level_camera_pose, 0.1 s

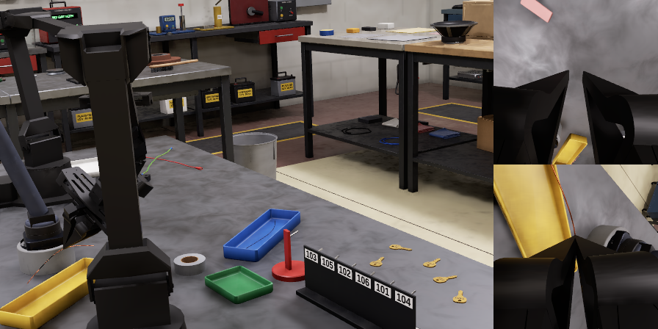R -319 413 1109, -59 78 21, -66 -61 44, 0. L -292 331 1495, 0 100 -3, 100 0 -9, 13. Camera 497, -2 26 97, 100 6 0
R420603527441578521434439544000 L427583624500600497600500491013

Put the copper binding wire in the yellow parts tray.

R420604527441577522434438543000
